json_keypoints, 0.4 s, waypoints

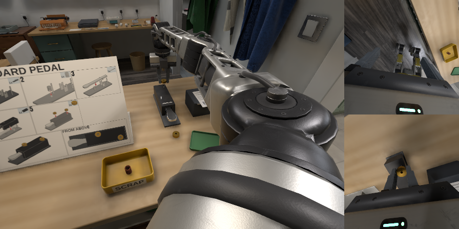R 444 -645 94, 0 0 -100, -80 -59 0, 25. L 367 168 315, 0 0 -100, 0 -100 0, 110. Base. Head -61 40. Camera 81 -75 449, 37 -67 -64, -87 -49 0
{"right": {"points": [444.2, -645.6, 214.2, 461.9, -632.1, 94.1, 425.8, -658.9, 94.2]}, "left": {"points": [367.2, 167.7, 434.9, 367.3, 102.7, 314.9, 367.1, 232.7, 315.0]}, "base": [0.0, 0.0, 0.000], "head": [-1.064, 0.697]}

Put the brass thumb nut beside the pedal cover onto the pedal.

{"right": {"points": [444.0, -645.6, 209.4, 457.3, -635.5, 89.4, 430.3, -655.4, 89.4]}, "left": {"points": [367.5, 167.6, 435.3, 367.6, 102.6, 315.3, 367.4, 232.6, 315.3]}}
